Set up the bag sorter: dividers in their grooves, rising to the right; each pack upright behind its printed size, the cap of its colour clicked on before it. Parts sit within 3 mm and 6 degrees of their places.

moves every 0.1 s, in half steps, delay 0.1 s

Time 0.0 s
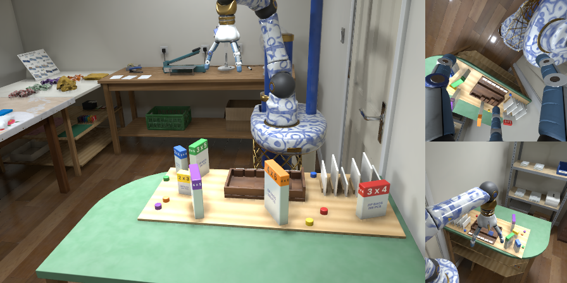C522 R510561587500600500600500491142t500418647i571541647m429541647e554514654

hold
B503499499
B511496496
B521492491
B531489487
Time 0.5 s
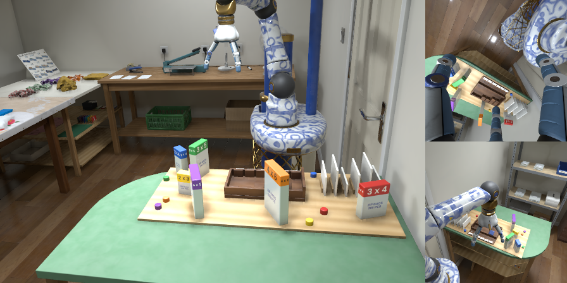C522 R507561584500600500599500490142t500418647i571541647m429541647e552514650

B538486484
B543485482
B544484481
B543484482
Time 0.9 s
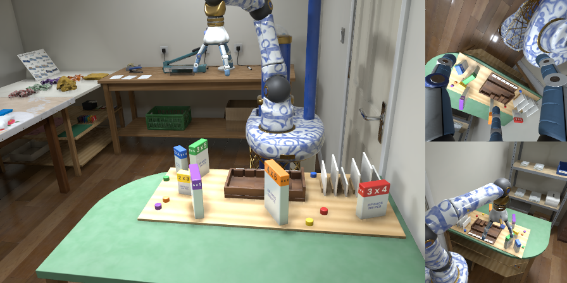C522 R497561571500600500599500485142t500418647i571541647m429541647e545514634

B538486485
B531489488
B522492491
B511496495
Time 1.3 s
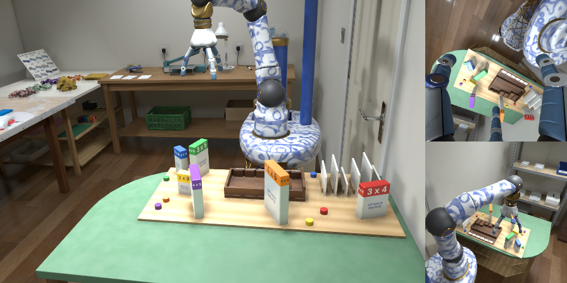C522 R488561560500600500598500481142t500418647i571541647m429541647e538514622

hold
hold
hold
hold
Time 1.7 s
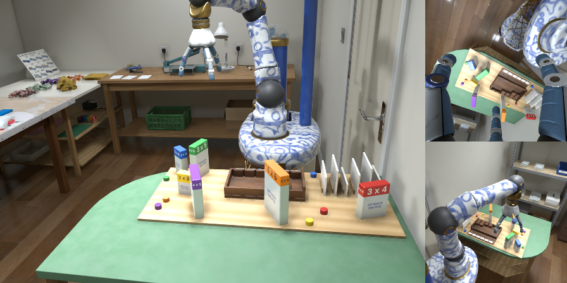C522 R487561560500600500598500481142t500418647i571541647m429541647e538514621

hold
hold
hold
R509504494500508500500t500504500i497498500m503498500
R521506488500516500500t500509500i492495500m508495500
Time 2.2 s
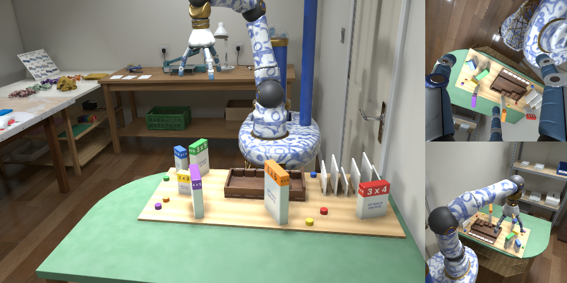C522 R488562560500600500598500479142t500419647i570540647m430540647e538514621

R537512480500526500500t500512500i490494500m510494500
R547516473500534500500t500510500i491495500m509495500
R558520468500544500500t500507500i491495500m509495500
R565522466500548500500t500505500i491495500m509495500
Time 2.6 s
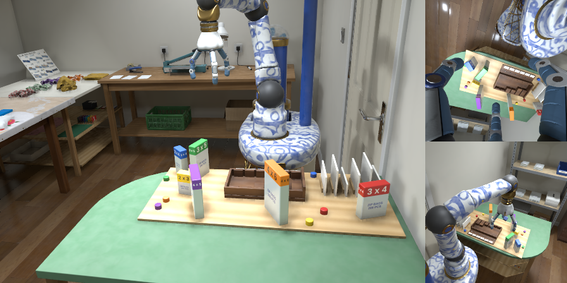C522 R497565555500600501590501456117t500433647i558533647m442533647e542514621

R567522462498550499500t500505500i491495500m509495500
R567522462498550499500t500506500i491495500m509495500
R567522462498550499500t500507500i491495500m509495500
R567524462498550499500t500508500i490495500m510495500
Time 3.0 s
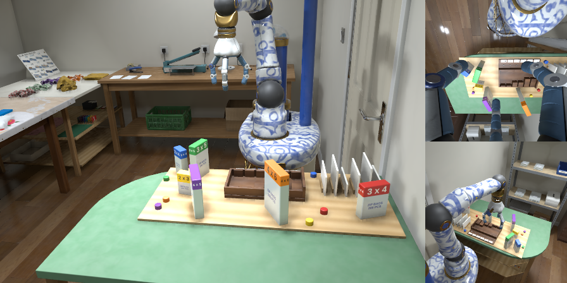C522 R511570547499600500568501427095t500440647i546527647m454527647e545513620

R567524462500550497500t500508500i490494500m510494500
R567522462500550497500t500508500i490494500m510494500
R567522462498550499500t500508500i490494500m510494500
R567522462498550499500t500509500i489494500m511494500
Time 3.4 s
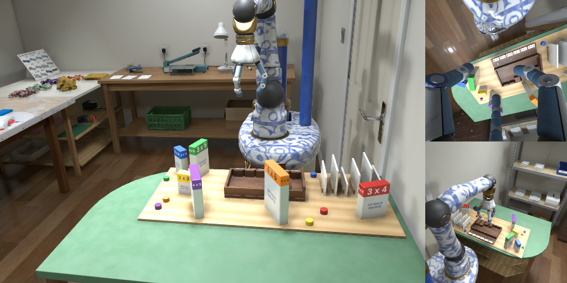C522 R525575539499600500538501407070t500451647i534520647m465520647e548512617

R566522461498550499500t500512499i489493499m511493499
R566522461500550497500t500512499i489493499m511493499
R567524462500550497500t500512500i490494500m510494500
R567524462498550499500t500512500i496498500m504498500
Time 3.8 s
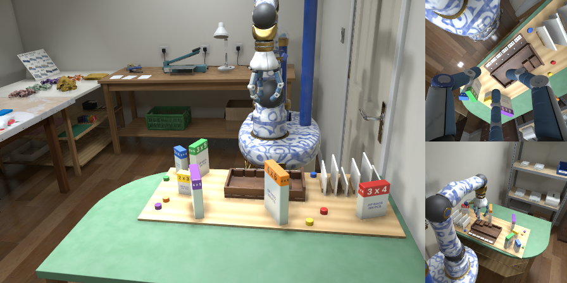C522 R539579531500600501502501400040t500465646i522512647m478512647e550511611

R567522462498550499500t500512500i497498500m503498500
R567522462498550499500t500502500i496498499m504498499
R567522462498550499500t500507497i486492494m514492494
R567522462498550499500t500504500i499500500m501500500
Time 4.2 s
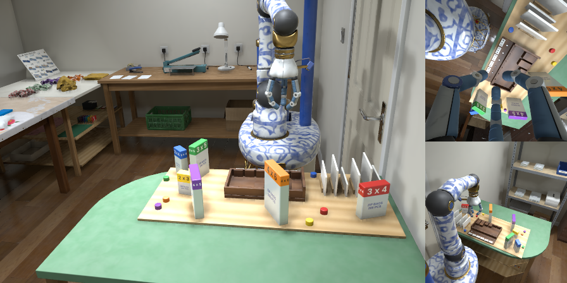C522 R554584523499600501466500406024t500475646i515508645m485508645e551510603

R567522462498550499500t500506499i495497498m505497498
R567524462498550499500t500498502i506504503m494504503
R567522462498550499500t500500501
R567522462500550497500i505503502
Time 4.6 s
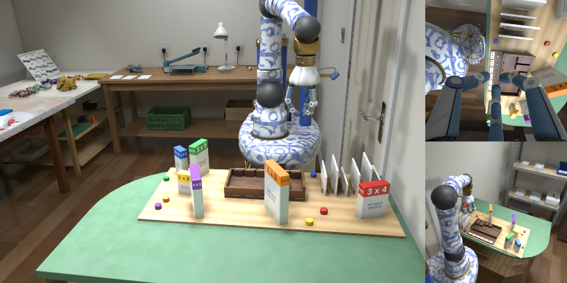C522 R568589515499600501435500424024t500478647i516509646m484509646e553510593

R566522461500550497500
R566524461498550499500
R566524464498550499500
R566522464498552499500
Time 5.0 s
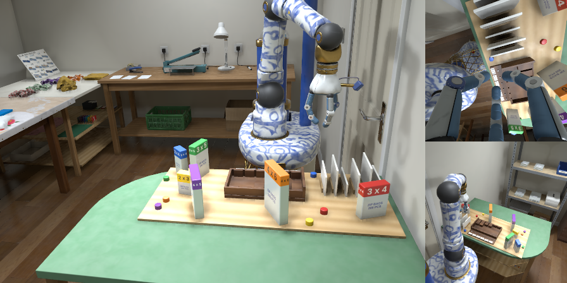C522 R582594507500600501412500452026t500479647i518511647m482510647e555512581

R564524463498550499500
R564528463498548499500
R563532464498548499500
R562536466500548500500
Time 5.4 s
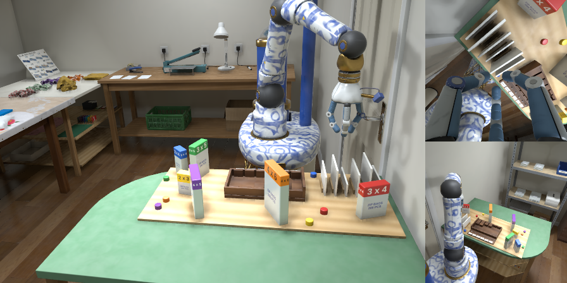C522 R595600499500600501401500486026t500479647i518511647m482510647e560515569

R557540470500544500500
R550546472498538499500
R538548478498528499500
R526546484498520499500
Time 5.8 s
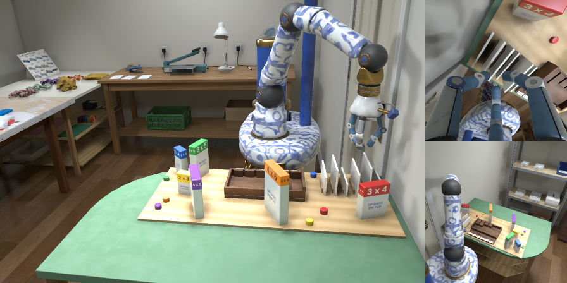C522 R606610493500600501401499514026t500479647i518511647m482510647e567521559

R514538491498512499500
R507526498
R500514500
hold
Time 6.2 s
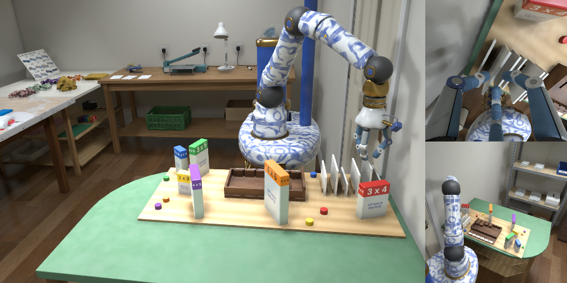C522 R608616492500600500402500519026t500479647i518511647m482510647e568523556

hold
hold
R502510504
R502522507
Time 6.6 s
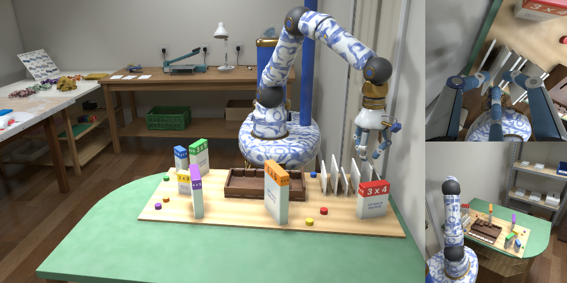C522 R608617492500600500402500519026t500479647i518511647m482510647e568523556

R501530506
R499530502
R499528502
R500524500
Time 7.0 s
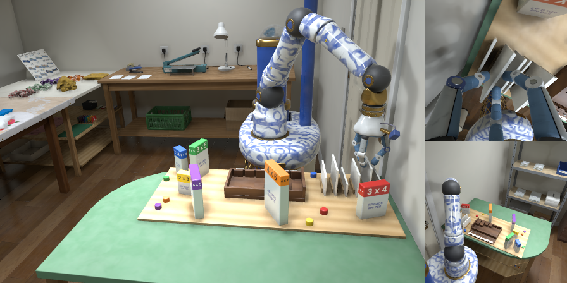C522 R608623493500600500402500519026t500479647i518511647m482510647e569524555

R499516502
hold
hold
Rt500503500i497498500m503498500
Rt500505500i496497500m505497500
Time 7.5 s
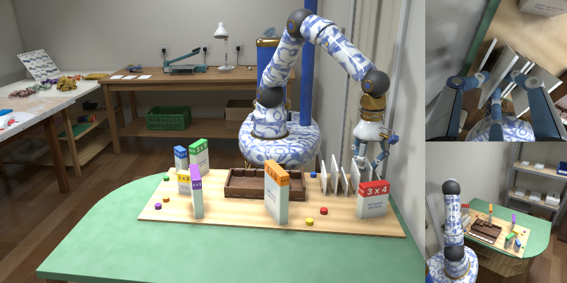C522 R608625493500600500402500519026t500479647i518511647m482510647e570524554

Rt500505500i495497500
Rt500505500i495497500m505497500
Rt500505500i495497500m505497500
Rt500505500i495497500m505497500
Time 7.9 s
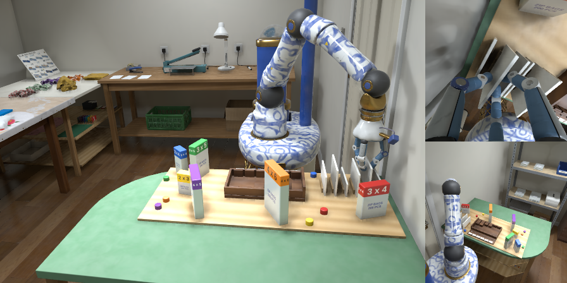C522 R608625493500600500402500519013t500486647i512507647m488507647e570524554

Rt500501500i495497500m505497500
Ri500500499m506496499
Rt500502499i498498499m503498499
Rt500507497i493495496m506496496
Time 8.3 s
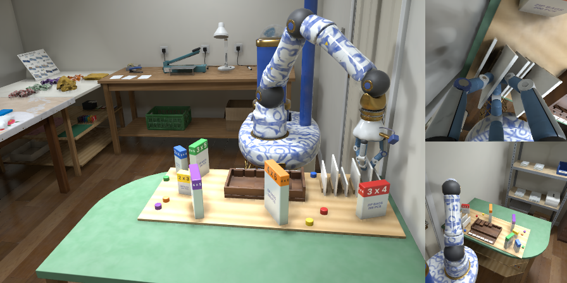C522 R608625493500600500402500519007t500486647i509506647m493505648e570524554

Rt500511495i488492493m510493492
Rt500513493i486491491m513491490
Ri488492492m511491492
hold
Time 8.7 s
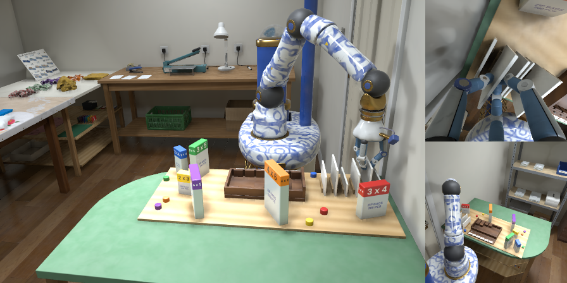C522 R608625493500600500402500519002t500488647i507505646m495505646e570524554

Rt500512494
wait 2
R500482500
R500460500
R498434503
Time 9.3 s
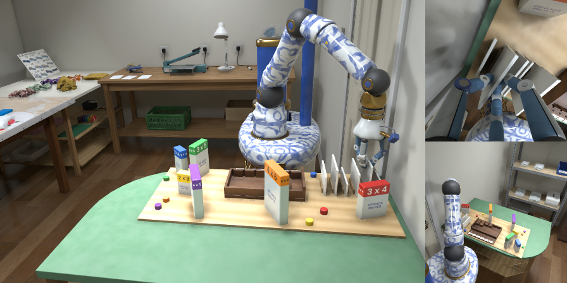C522 R608621493500600500402500519002t500488647i507505646m495505646e569523555

R490416503
R472412502
R448420504
R422442508503500500500
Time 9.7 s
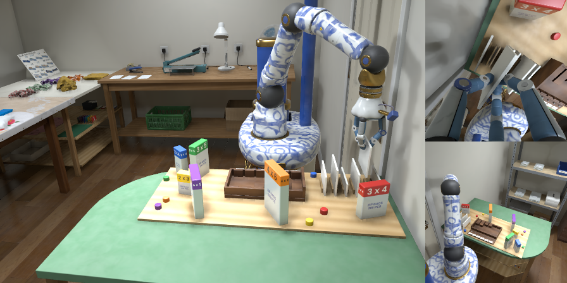C522 R602604494500600500402500519002t500488647i507505646m495505646e565519563

R406466510i488492492m512492492
R394486509501500498500
R391498510501500498500
R391500510503500500500
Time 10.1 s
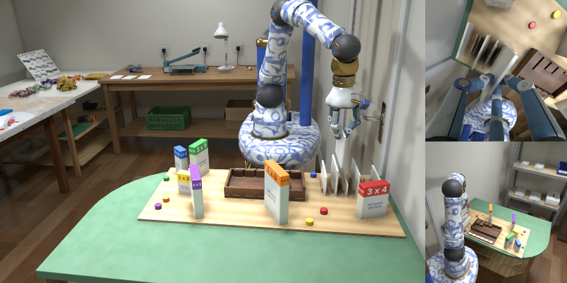C522 R581600496502600501402502519002t500488647i507505646m495505646e557515570

R391500510503500500500
R391500510
R390502511501500498500
R391502510
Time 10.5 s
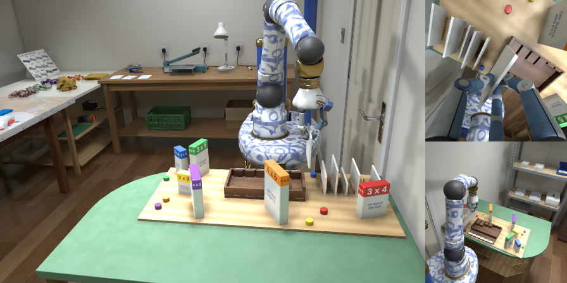C522 R558600498503600502402503519002t500488647i507505646m495505646e552513575

R391500510503500500500
R391500510503500500500
R391500510
R390502511503500500500
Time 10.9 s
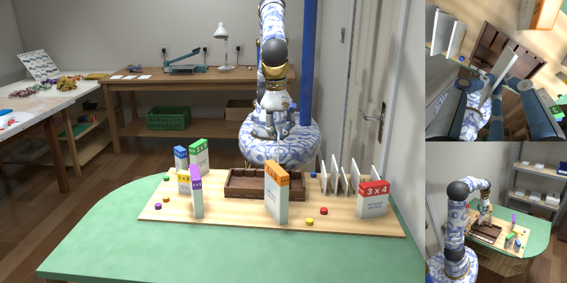C522 R536600500505600503402504519002t500488647i507505646m495505646e547513575

R390502511
R391506510
R397516509501500498500
R412534508
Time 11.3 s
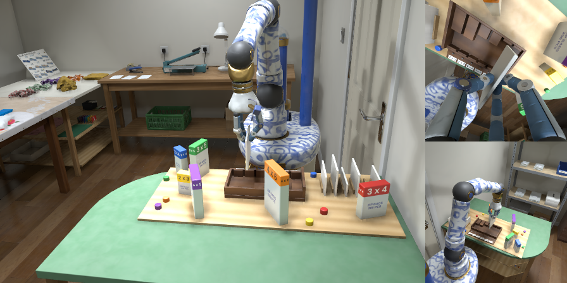C522 R513602503506600504402505519002t500488647i507505646m495505646e542515570

R432552505
R460552503
R483542503
R496524502
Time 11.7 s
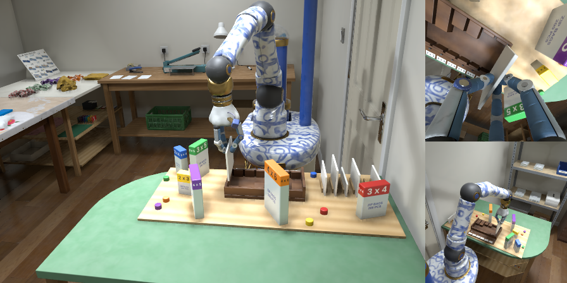C522 R503612504507600505402506519002t500488647i507505646m495505646e537518565

hold
hold
hold
hold
R504498498500502503500
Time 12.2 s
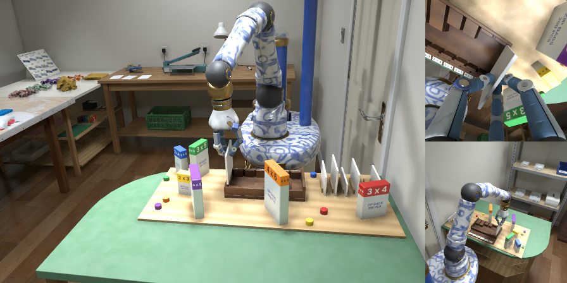C522 R503613504506600505402505519002t500488647i507505646m495505646e537518565

R506500499501502506500
R504502501
R502506501
R500508500
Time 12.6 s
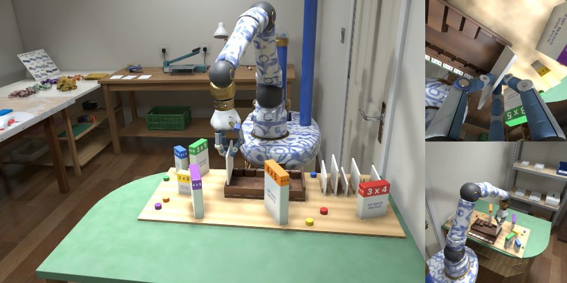C522 R504614504504600505402503520002t500488647i507505646m495505646e538517565

R500510500m511491492
R498508499
R500506497
R502506501494502501500
